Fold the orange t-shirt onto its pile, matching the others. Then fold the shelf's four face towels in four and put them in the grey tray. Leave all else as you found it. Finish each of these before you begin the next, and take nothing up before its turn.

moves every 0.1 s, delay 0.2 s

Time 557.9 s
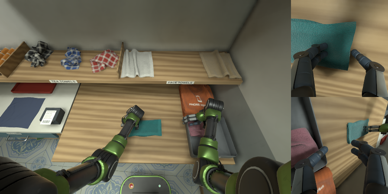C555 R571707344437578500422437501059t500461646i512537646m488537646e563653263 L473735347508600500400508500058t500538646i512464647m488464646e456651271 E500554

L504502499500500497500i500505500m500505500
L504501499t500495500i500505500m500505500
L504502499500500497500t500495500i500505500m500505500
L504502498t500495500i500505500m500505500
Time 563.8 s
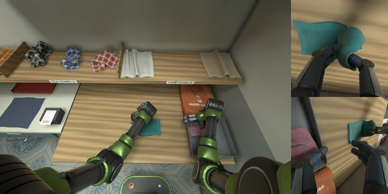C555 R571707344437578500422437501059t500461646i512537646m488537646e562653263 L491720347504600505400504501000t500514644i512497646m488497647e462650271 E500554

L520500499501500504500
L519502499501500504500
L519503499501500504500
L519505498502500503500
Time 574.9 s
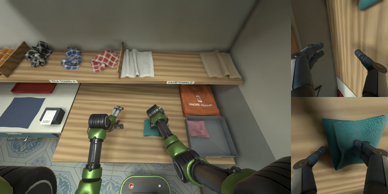C555 R523734347486599500401486500069t500457646i512542647m488542646e544651270 L458689349529558576480581446079t500548646i512453647m488452647e445655230 E500554

R500502499
hold
hold
R500502499
Ri500501500m500501500
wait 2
R499502499t500505500i500495500m500496500
R497502499499500501500m500495500
R496502499499500502500
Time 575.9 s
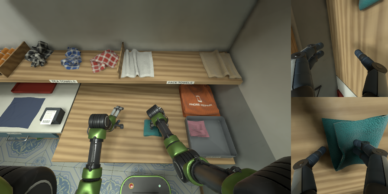C554 R523735348486599501401486500069t500457645i512542647m488542647e544651271 L458689349529558576480582446079t500548646i512453647m488452647e445655231 E500554

R496502499t500505500i500495500m500495500
R496502499500500502500t500505500i500495500m500495500
R495502499500500503500t500505500i500495500m500495500
R495502499500500503500t500505500i500495500m500495500
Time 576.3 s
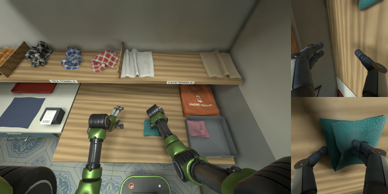C554 R522735348484599500401484500060t500461645i512538647m488538647e544651271 L458689349529558576480582446079t500548646i512453647m488452647e445655231 E500554

R496502499500500503500t500505500i500495500m500495500
R496502499500500503500t500505500i500495500m500495500
R496502499500500504500t500505500i500495500m500495500
R496502499500500504500t500505500i500495500m500495500
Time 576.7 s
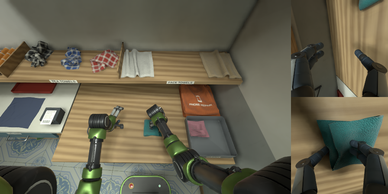C554 R520735348481598500402481500050t500466645i512533647m488532647e544651271 L458689349529558576480582446079t500548646i512453647m488452647e445655231 E500554

R496502499500500504500i500495500m500495500
R496502499500500505500t500504500i500495500m500495500
R496502499500500506500t500504500i500495500m500495500
R496502499500500506500t500504500i500495500m500495500
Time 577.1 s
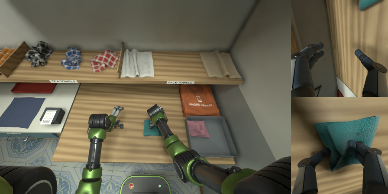C554 R519735348478597500403478500040t500470645i512528647m488528647e544651271 L458689349529558576480582446079t500548646i512453647m488452647e445655231 E500554

R496502499500500507500t500504500i500495500m500495500
R496501498500500508500t500504500i500495500m500495500
R496501498500500509500i500495500m500495500
R496502498500500509500t500504501i500495500m500495500
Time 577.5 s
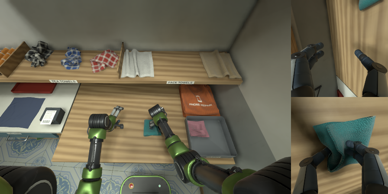C554 R518734348471596500404471500031t500475645i512522646m488522646e545651270 L458689349529558576480582446079t500548646i512453647m488452647e445655231 E500554

R497502499500500508500i500495500m500495500
R498501499500500506500t500503501i500495500m500495500
Rt500504500i500495500m500495500
Rt500505500i500494500m500494500
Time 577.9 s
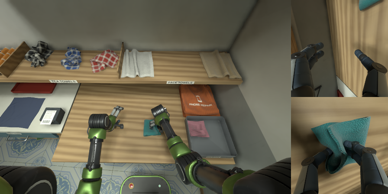C555 R517734347463593500407463500022t500479645i512518647m488518647e547652269 L458689349529558576480582446079t500548646i512453647m488452647e445655231 E500554

R499502499t500505500i500494499m500494499
Rt500502500i500493499m500493499
Rt500499500i500492499m500492499
hold
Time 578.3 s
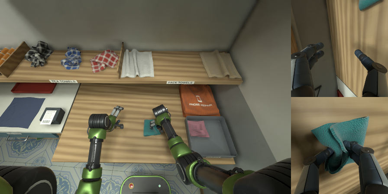C555 R516734348461592500408461500017t500481646i512515648m488515648e547652269 L458689349529558576480582446079t500548646i512453647m488452647e445655231 E500554

Rt500506498i500494497m500494497 L500500499
Rt500515495i500489495m500488495
Rt500522491i500483492m500483492
Rt500522490i500482492m500482492
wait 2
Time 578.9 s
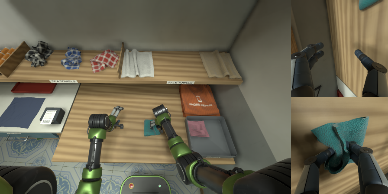C555 R516734348461592500408461500011t500485644i512513647m488513647e547652269 L458689349529558576480581446079t500548646i512453647m488452647e445655231 E500554

Rt500518492
R501501498500501501500
R501499498500501502500
R501495498500501503500
R502492498500500505500
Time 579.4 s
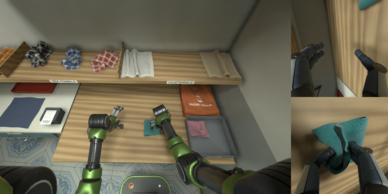C555 R516734348460592500408460501010t500486644i512513647m488513647e547652268 L458689349529558576480581446079t500548646i512453647m488452647e445655231 E500554

R502488497500500506500
R502484497500500508500
R503481497500500510500
R504480497500501511500
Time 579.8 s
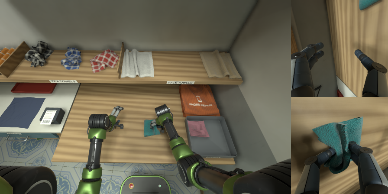C555 R516731347454589500411454501009t500487644i512513647m488513647e549653266 L458689349529558576480581446079t500548646i512453647m488452647e445655230 E500554

R505480497500500511500m500482492
R506480497501500511500
R507482496501500510500
R507484496500500509500
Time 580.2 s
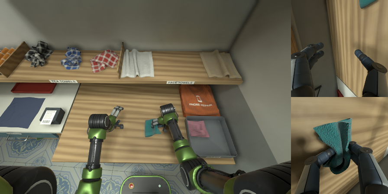C555 R517726346446584500416446501009t500487643i512513647m488513647e550653263 L458689349529558576480582446079t500548646i512453647m488452647e445655230 E500554

R506486496500500508500
R505489497500500506500
R504493497500500504500
hold
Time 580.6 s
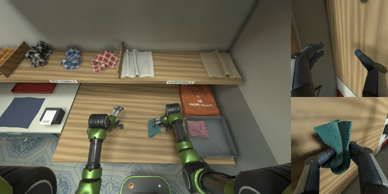C555 R519720345437578501422437501009t500487643i512513647m488513647e553654260 L458689349529558576480581446079t500548646i512453647m488452647e445655230 E500554

hold
R500499499500500501500
hold
hold
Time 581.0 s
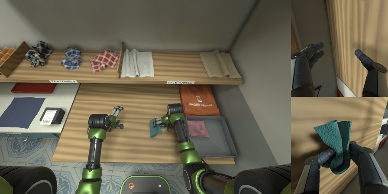C555 R520719345436577501423436501009t500488643i512513647m488513647e553654260 L458689349529558576480581446079t500548646i512453647m488452647e445655230 E500554

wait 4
R502496498
R505491497500500501500
R509486496
R512481494500500502500
R516476493500500502500
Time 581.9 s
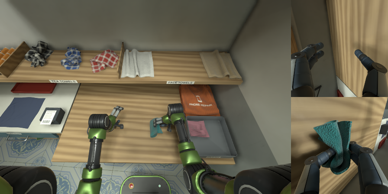C555 R521718345435576501424435501009t500488643i512513647m488513647e553654259 L458689349529558576480581446079t500548646i512453647m488452647e445655230 E500554

R520473490500500503500
R523473489
R524475488500500503500
R525479487
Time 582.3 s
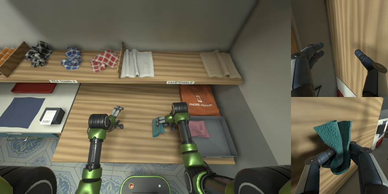C555 R526711343434575501425434501009t500488643i512513647m488513648e555655255 L458689349529558576480581446079t500548646i512453647m488452647e445655230 E500554

R526483486500500503500
R528486486
R529488485500500502500
R530489483500500502500
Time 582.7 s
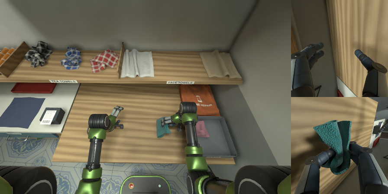C555 R533705339432573501427432501009t500488643i512513647m488513648e555655253 L458689349529558576480581446079t500548646i512453647m488452647e445655230 E500554

R531490482
R532491481500500502500
R532492480
R533494480
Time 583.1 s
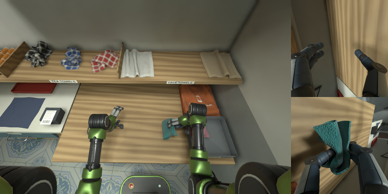C555 R543701334430572501428430501009t500488643i512513647m488514648e556656248 L458689349529558576480581446079t500548646i512453647m488452647e445655231 E500554

R534494481500500501500
R534496481500500502500
R534496481
R534497481
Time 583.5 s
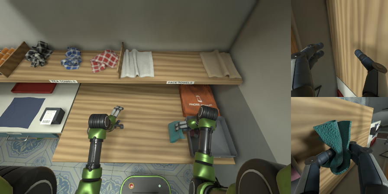C555 R554699328429571501429429501009t500488643i512513647m488514648e556656245 L458689349529558576480581446079t500548646i512453647m488452647e445655231 E500554

R534498482500499501500
R535499483
R536500483
R537501483
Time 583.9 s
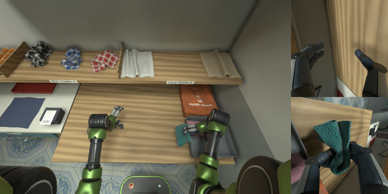C555 R565698322428570501430428500009t500488643i512513647m488514648e556656244 L458689349529558576480581446079t500548646i512453647m488452647e444655231 E500554

R537502483
R536503484
R534503485
R530505488
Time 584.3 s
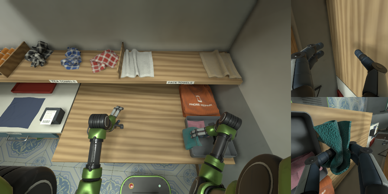C555 R575698318428569501431428500009t500488643i512513647m488514648e557656245 L458689349529558576480581446079t500548646i512453647m488452647e444655231 E500554

R527507491
R523516494
R520525495
R515533496
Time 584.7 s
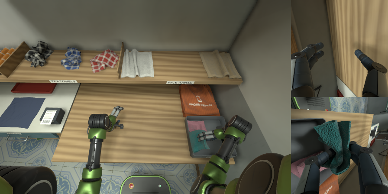C555 R587700314428569501431428500009t500488643i512513647m488514648e560656248 L458689349529558576480581446079t500548646i512453647m488452647e444655231 E500554

R510535497
R506533498
R503529499
R502523499
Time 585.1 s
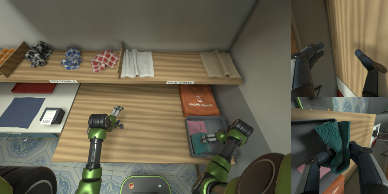C555 R591710313428569500431428500009t500488643i512513647m488514648e561655249 L458689349529558576480581446079t500548646i512453647m488452647e444655231 E500554

R501517499
R501511499
R502508499
R504506499
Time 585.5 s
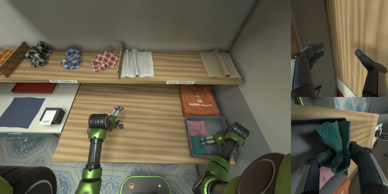C555 R592718313428569500431428500009t500488643i512513647m488514648e562655250 L458689349529558576480581446079t500548646i512453647m488452647e444655231 E500554

R506507499
R509508499
R511508499
R513508499
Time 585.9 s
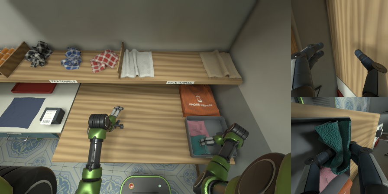C555 R594721313428570500430428500009t500488643i512513647m488514648e563655251 L458689349529558576480581446079t500548646i512453647m488452647e444655231 E500554

R514508499
R515507499
R515506499
R514504499
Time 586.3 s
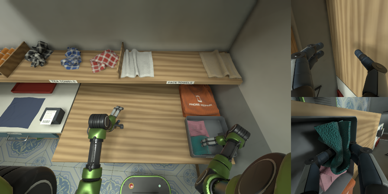C555 R598723313428569500431428500009t500488643i512513647m488514648e566655253 L458689349529558576480581446079t500548646i512453647m488452647e444655231 E500554

R513503499
R510502499
R507501499
R505500499
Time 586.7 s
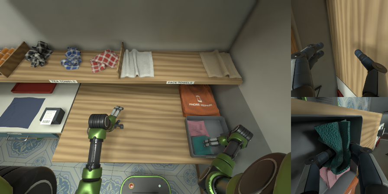C555 R602725313428569500431428500009t500488643i512513647m488514648e569654255 L458689349529558576480581446079t500548646i512453647m488452647e444655231 E500554

hold
hold
hold
R499499499
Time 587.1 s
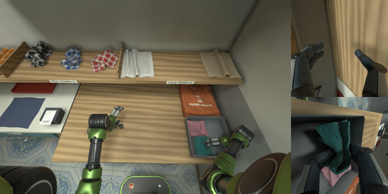C555 R604725313428570500430428500009t500488643i512513647m488514648e570654256 L458689349529558576480581446079t500548646i512453647m488452647e444655231 E500554

hold
hold
hold
R499499499
R498499499
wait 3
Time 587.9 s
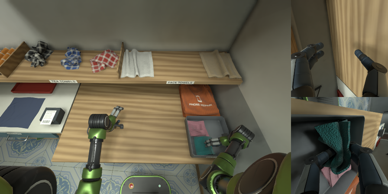C555 R604725313428570500430428500009t500488643i512513647m488514648e569654256 L458689349529558576480581446079t500548646i512453647m488452647e444655231 E500554

R499501500500501499500
R499503500500501498500
R498505500500500496500
R497507500500500495500
R495509500499500492500
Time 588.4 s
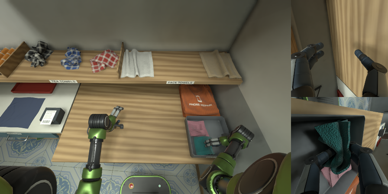C555 R604726313429571501429429501009t500488643i512513647m488514648e569654255 L458689349529558576480581446079t500548646i512453647m488452647e444655231 E500554

R493511500499500490500
R491510500500500489500
R491508499500500490500
R491506499500500492500
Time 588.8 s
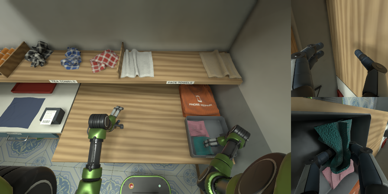C555 R602729313436576500424436501009t500488643i512513647m488513648e565655253 L458689349529558576480581446079t500548646i512453647m488452647e444655231 E500554

R493504499500500494500
R495503499
hold
hold
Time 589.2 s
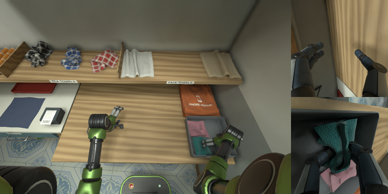C554 R600731313443582500418443501009t500487643i512513647m488513647e562655251 L458689349529558576480581446079t500548646i512453647m488452647e445655231 E500554

hold
hold
R501501499501500495500t500516493i500483492m500483492
R503501499501500490500t500506497i500493496m500493496
R503501499501500488500t500486502i500514500m500514500
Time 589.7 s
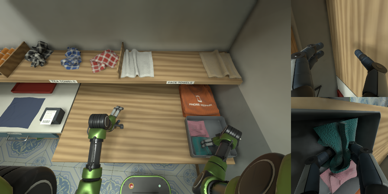C555 R600732313443582500418443501009t500487643i512513647m488513647e562655250 L458689349529558576480581446079t500548646i512453647m488452647e444655231 E500554

R503500499500500488500t500472502i500527500m500527500
R503499500500500490500t500470502i500529500m500529500
R503498500500500491500t500477500i500524499m500526498
R503500499500500492500t500480500i500510499m500511499
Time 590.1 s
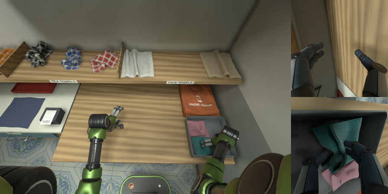C554 R601732313454589501411454501040t500472645i512529647m488529647e559656247 L458689349529558576480581446079t500548646i512453647m488452647e444655231 E500554

R504501499500500493500t500483500i500502500m500502500
R504502498500500494500t500485499m500497500
R504502498500500495500
R504502498500500496500t500490500i500499500m500498500
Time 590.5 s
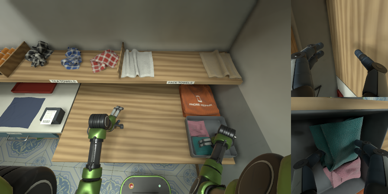C554 R603731314462593501407462501071t500457645i512544646m488545646e557656246 L458689349529558576480582446079t500548646i512453647m488452647e445655231 E500554

R504502499500500497500t500497501
R504501499500500497500t500508501i500496500m500496500
R504501499499500497500t500516500i500491500m500491500
R504501499t500521498i500487499m500487499
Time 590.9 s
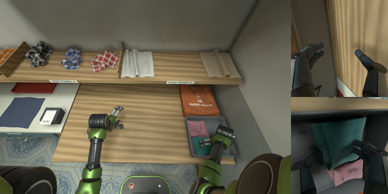C554 R604731314467595501405467500074t500452645i512543647m488542646e557656245 L458689349529558576480581446079t500548646i512453647m488452647e445655231 E500554

R504500499500500498500t500515498
R504499499500500497500t500509499i500491499m500492499
R503498498i500494500m500494500
R503498499500500498500t500501501
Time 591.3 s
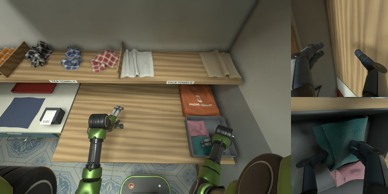C555 R605732314470595500405470501042t500471644i512531646m488530646e556656244 L458689349529558576480581446079t500548646i512453647m488452647e444655231 E500554

hold
hold
hold
Rm500500501
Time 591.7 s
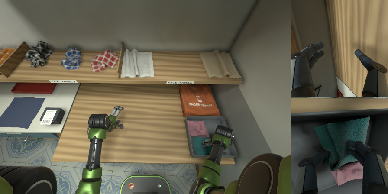C554 R606731313472596500404472501036t500473644i512526646m488526646e556656244 L458689349529558576480581446079t500548646i512453647m488452647e444655231 E500554

Rt500500501
R500499499
hold
hold
hold
R500500499
R501500499
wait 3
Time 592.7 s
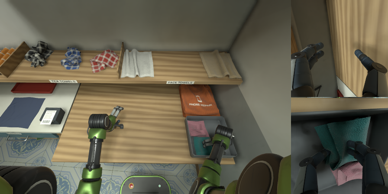C555 R607731313472596500404472501036t500473645i512526646m488526647e556656244 L458689349529558576480581446079t500548646i512453647m488452647e444655231 E500554

R501499499
R503498499
R505498499
R507497499500500501500
R510497499
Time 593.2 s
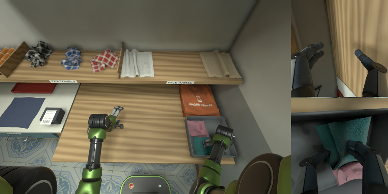C555 R608731313472596500404472501036t500473645i512526646m488526647e557656245 L458689349529558576480581446079t500548646i512453647m488452647e444655231 E500554

R513496499
R514495499
R514494499
R512493499
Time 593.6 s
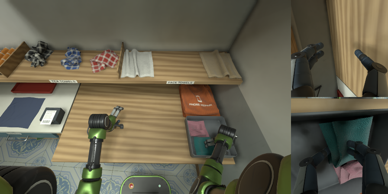C555 R611730313471596500404471501036t500473645i512526646m488526647e558656247 L458689349529558576480581446079t500548646i512453647m488452647e444655231 E500554

R509492499
R507490500500500501500t500496500i500504501m500504500
R505488500t500488500i500512501m500512500
R504487500t500484500i500516500m500516500
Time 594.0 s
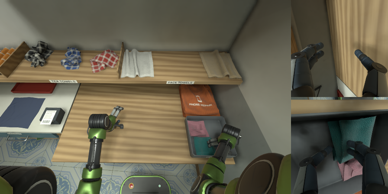C555 R615728313471596500404471501036t500473645i512526646m488526647e559656248 L458689349529558576480581446079t500548646i512453647m488452647e444655231 E500554

R502487500500500501500i500513500
R501489500
R500491500
R500494500
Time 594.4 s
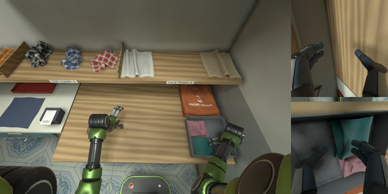C555 R616725314470595500405470501066t500458646i512541647m488540647e560655248 L458689349529558576480581446079t500548646i512453647m488452647e444655231 E500554

hold
hold
hold
R498492499501501502500t500496500i500504500m500504500 L499497500
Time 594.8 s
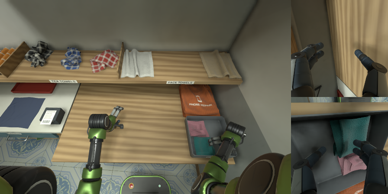C555 R616723314470595500405470501069t500457645i512542647m488542647e560655249 L458689349529558576480581446079t500548646i512453647m488452647e444655231 E500554

R497484500501501504500t500495500i500505500m500506500 L499495502
R494474500501503506500i500505500m500505500 L499491504501500499500
R491466502501504508500 L500489505502500499500
R486460504501506511500 L500487506
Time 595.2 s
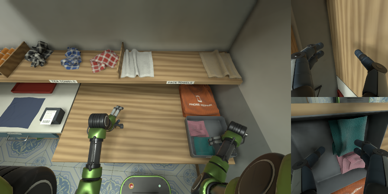C555 R615719314466594501406466502077t500452645i512546647m488546647e560655249 L458688350529558576480582446079t500548646i512453647m488452647e444655232 E500554

R480458506501508513500 L500486507503499499500
R474460508502512514500 L499485507
R468465510503516514500 L499486506502499499500
R462470513504518514500 L499486505502499499500
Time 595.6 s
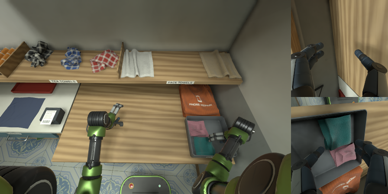C555 R610707316456589506411455509079t500452645i512547647m488547647e561655250 L458684352529556578481583448079t500548646i512453647m488452647e444655233 E500554

R458474516504519514500 L500488504
R454477518504519514500 L500488504502499499500
R452478520504519514500 L500489504
R450478521505519514500 L500489504503499500500
